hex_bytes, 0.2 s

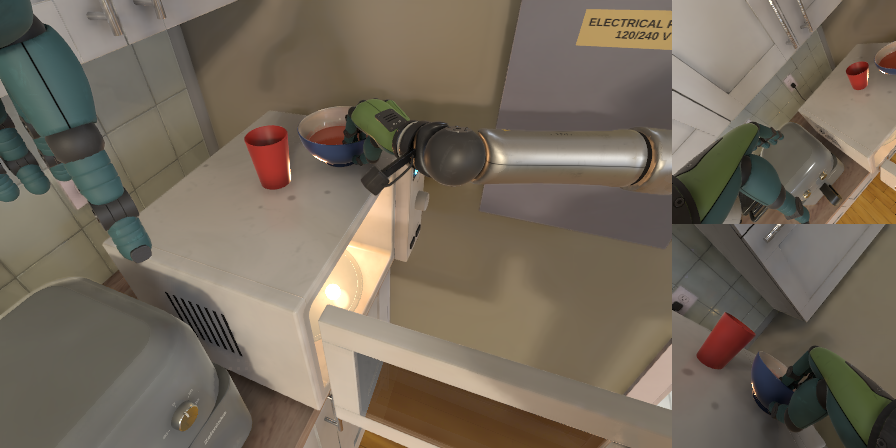R -2 336 589, -37 72 58, -42 -69 59, 12, tips 16 22 124, 21 48 125, 5 49 121, -13 51 122, -27 56 110. L -160 128 184, 0 100 0, 75 0 -66, 96, tips 15 12 123, 21 -106 124, 4 -106 125, -13 -107 122, -28 -104 102. Camera 630, -5 65 75, 100 8 0

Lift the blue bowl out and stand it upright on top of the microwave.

7FC7FF80380080080090F7F97908007F28F77FD8008A681B7F98DE8057EC8B67F9800800800800800800000800800800800800800800800800800800800800800800
